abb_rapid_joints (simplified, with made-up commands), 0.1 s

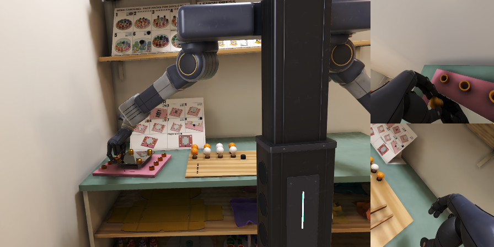R joints 89 45 -64 123 60 -85 -4, 417 -310 254, 14 4 -99, 96 26 14, 50, tips 15 14 124, 24 79 126, 6 79 125, -10 41 66, -22 39 60. L joints 51 61 -74 43 27 -98 120, 472 548 58, 0 0 -100, 61 -79 0, 22, tips 16 -28 124, 23 -64 125, 6 -65 125, -10 -40 63, -21 -39 57. Torso joints 620. Base. Camera -800 316 460, 98 -6 -20, -8 -100 -6
T_ROB_R: MoveAbsJ [89.3,45.3,-64.2,122.7,59.8,-84.6,-3.8], v10, fine, tool0;
T_ROB_R: g_MoveTo 50.1;
T_ROB_R: Set_thumb [15.1,14.2,124.3];
T_ROB_R: Set_index [23.5,79.2,125.6];
T_ROB_R: Set_middle [6.3,79.4,125.1];
T_ROB_R: Set_ring [-9.8,40.6,66.2];
T_ROB_R: Set_little [-21.7,39.2,59.8];
T_ROB_L: MoveAbsJ [50.5,61.3,-73.8,43.5,27.0,-98.1,119.7], v10, fine, tool0;
T_ROB_L: g_MoveTo 22.1;
T_ROB_L: Set_thumb [16.4,-27.6,124.1];
T_ROB_L: Set_index [23.5,-64.3,124.8];
T_ROB_L: Set_middle [6.0,-65.1,124.6];
T_ROB_L: Set_ring [-9.5,-39.9,62.7];
T_ROB_L: Set_little [-21.4,-39.4,56.6];
Set_torso [619.6];
Set_base [0.0,0.0,0.0];

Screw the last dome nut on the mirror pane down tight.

T_ROB_R: MoveAbsJ [89.4,45.2,-64.2,122.9,59.9,-84.7,-3.8], v10, fine, tool0;
T_ROB_R: g_MoveTo 49.9;
T_ROB_R: Set_thumb [15.0,13.8,124.3];
T_ROB_R: Set_index [24.0,79.6,125.6];
T_ROB_R: Set_ring [-9.9,40.9,66.3];
T_ROB_R: Set_little [-21.5,39.3,59.8];
T_ROB_L: MoveAbsJ [45.0,63.6,-70.3,33.0,30.1,-100.2,126.6], v500, fine, tool0;
T_ROB_L: g_MoveTo 2.3;
T_ROB_L: Set_thumb [17.5,-52.7,115.5];
T_ROB_L: Set_index [21.9,-53.0,121.7];
T_ROB_L: Set_middle [5.5,-54.4,120.6];
T_ROB_L: Set_ring [-10.0,-40.5,61.3];
T_ROB_L: Set_little [-21.4,-40.2,55.8];
Set_base [0.0,-0.1,0.0];
